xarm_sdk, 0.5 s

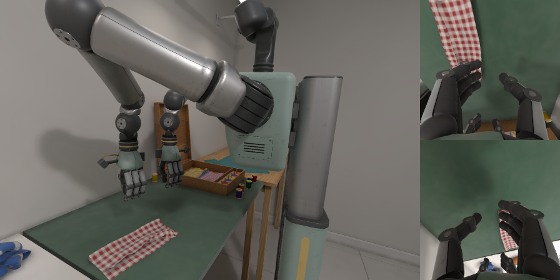R 380 21 138, 0 1 -100, -91 42 1, 31, tips 0 -25 145, 23 24 146, 0 24 146, -23 24 146. L 444 168 138, 0 0 -100, 91 -42 0, 32, tips 0 26 145, 23 -24 146, 0 -24 146, -23 -24 146. Base. Camera -1 707 437, 30 -94 -16, -95 -31 5
right.set_servo_cartesian([379.7, 20.8, 138.1, 179.7, 0.3, -114.7])
right.set_gripper_position(212)
right.move_thumb(0.0, -25.1, 144.7)
right.move_index(23.0, 23.5, 146.3)
right.move_middle(0.0, 24.0, 146.4)
right.move_ring(-23.0, 24.0, 146.5)
left.set_servo_cartesian([444.4, 168.1, 137.5, -179.8, 0.2, 65.4])
left.set_gripper_position(217)
left.move_thumb(0.0, 26.0, 145.1)
left.move_index(23.0, -23.7, 146.4)
left.move_middle(0.0, -23.9, 146.4)
left.move_ring(-23.0, -23.7, 146.2)
base.move(0.0, 0.0, 0.0)

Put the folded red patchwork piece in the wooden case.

right.set_servo_cartesian([379.2, 21.2, 138.3, 179.7, 0.2, -114.7])
right.set_gripper_position(213)
right.move_thumb(0.0, -25.3, 144.8)
right.move_index(23.0, 23.6, 146.2)
right.move_ring(-23.0, 23.9, 146.4)
left.set_servo_cartesian([444.2, 168.4, 137.5, -179.9, 0.3, 65.4])
left.set_gripper_position(218)
left.move_thumb(0.0, 25.3, 144.4)
left.move_index(23.0, -23.5, 146.3)
left.move_middle(0.0, -24.2, 146.2)
left.move_ring(-23.0, -23.5, 146.3)
base.move(-2.2, 69.3, 8.8)
